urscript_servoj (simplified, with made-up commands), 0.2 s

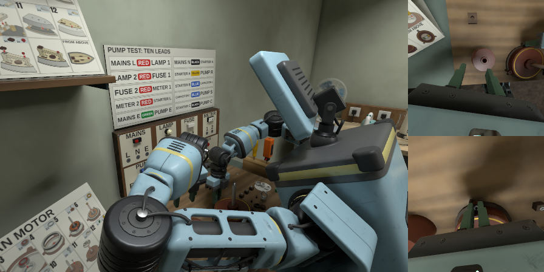R joints 129 11 -113 91 -77 66 76, 489 1 56, 0 6 -100, 0 -100 -6, 10. L joints 148 63 -102 130 -81 84 52, 422 252 220, 25 -7 -97, -26 -97 0, 45. Torso joints 399. Base. Camera -31 664 651, 63 -70 -33, -74 -67 1
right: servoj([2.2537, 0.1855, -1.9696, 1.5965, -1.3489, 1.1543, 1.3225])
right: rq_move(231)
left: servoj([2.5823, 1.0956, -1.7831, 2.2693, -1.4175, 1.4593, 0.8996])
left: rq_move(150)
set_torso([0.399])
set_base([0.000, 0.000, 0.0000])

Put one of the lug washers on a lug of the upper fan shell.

right: servoj([2.2536, 0.1819, -1.9683, 1.5937, -1.3476, 1.1552, 1.3230])
right: rq_move(254)
